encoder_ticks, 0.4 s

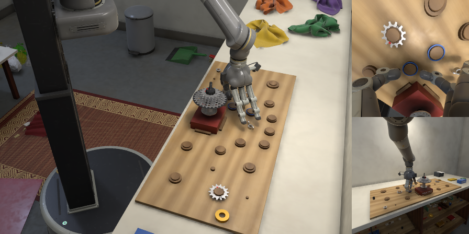R joints -24 94 -65 97 75 78 -15, 554 -214 37, 0 0 -100, 12 -99 0, 41, tips 0 -33 158, 30 124 158, 0 31 161, -30 124 157. Torso joints 914. Base. Camera 22 -1267 924, 21 74 -64, 96 -28 -1
1777,3116,1307,3150,2905,2933,1882,41,0,-33,158,30,124,158,0,31,161,-30,124,157,914,0,0,2048

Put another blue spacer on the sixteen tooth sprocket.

1783,3130,1316,3136,2920,2922,1892,40,0,-33,158,30,125,157,0,31,161,-30,126,156,914,0,0,2048
